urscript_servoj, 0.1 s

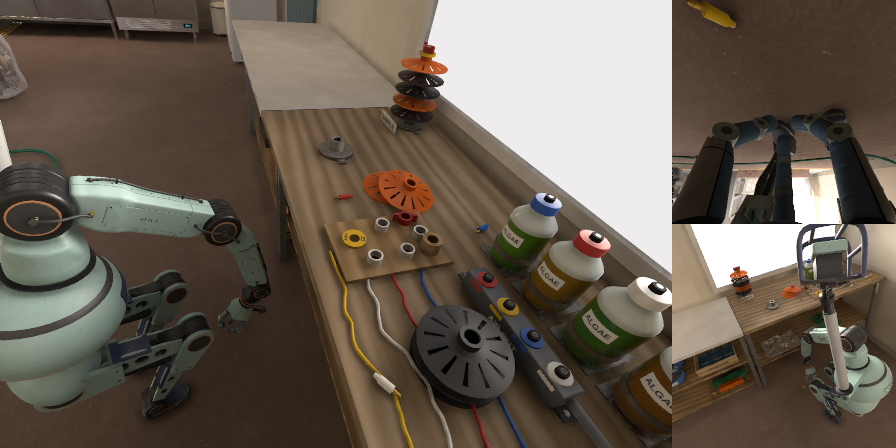R joints 7 99 58 13 41 121, 282 -19 138, -49 19 -85, -71 -66 26, 19, tips 0 -18 146, 15 8 146, -15 8 146. Torso joints 26. Base. Camera 100 -731 1324, 51 53 -67, 78 -62 10
servoj([0.1230, 1.7236, 1.0095, 0.2310, 0.7207, 2.1137])
rq_move(221)
set_thumb([0.000, -0.018, 0.146])
set_index([0.015, 0.008, 0.146])
set_middle([-0.015, 0.008, 0.146])
set_torso([0.026])
set_base([0.000, 0.000, 0.0000])

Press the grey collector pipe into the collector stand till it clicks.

servoj([0.1243, 1.7107, 1.0254, 0.2312, 0.7179, 2.1119])
rq_move(219)
set_thumb([0.000, -0.019, 0.146])
set_index([0.016, 0.009, 0.146])
set_middle([-0.016, 0.009, 0.147])
set_base([0.000, 0.000, -0.0001])
